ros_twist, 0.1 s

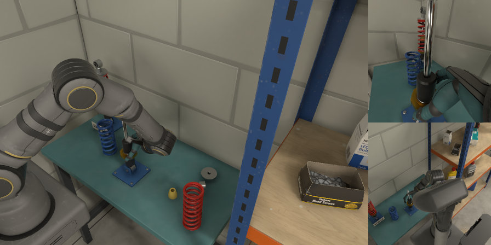R 419 -4 109, -37 52 -77, 81 58 0, 63, tips 10 -2 104, 18 73 105, 4 74 105. Base. Camera -42 -564 785, 64 46 -62, 59 -81 1

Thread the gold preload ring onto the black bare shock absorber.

twist: {linear: {x: 0.013, y: -0.126, z: -0.001}, angular: {x: 0.00, y: 0.00, z: 0.00}}
gripper: {position: 0.055}
thumb: {thumb_x: 0.007, thumb_y: 0.018, thumb_z: 0.003}
index: {index_x: 0.000, index_y: 0.000, index_z: 0.000}
middle: {middle_x: 0.000, middle_y: 0.000, middle_z: 0.000}
cmd_vel: {linear: {x: 0.000, y: 0.000}, angular: {z: 0.00}}
